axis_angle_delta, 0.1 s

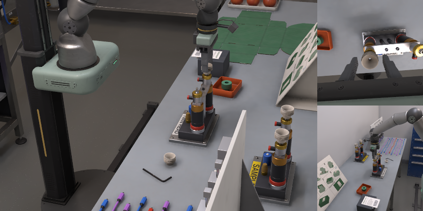R 566 -78 222, 0 0 -100, 0 -100 0, 54. Base. Camera 940 -1644 999, -29 82 -50, 95 31 -4

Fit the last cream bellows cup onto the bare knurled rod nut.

position: 0.0 -0.4 2.1; rotation: -0.14 0.93 0.34 0.1
base: 0.0 0.0 0.0
